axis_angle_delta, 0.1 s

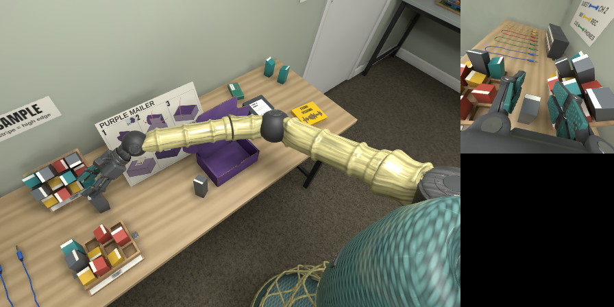R 963 230 186, 34 79 -51, 92 -39 0, 54. Base. Camera 332 303 1053, 31 -47 -83, -80 -60 4

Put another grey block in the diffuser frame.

position: 0.1 -0.2 -0.6; rotation: -0.29 -0.52 -0.80 0.2
base: 0.0 0.0 0.0
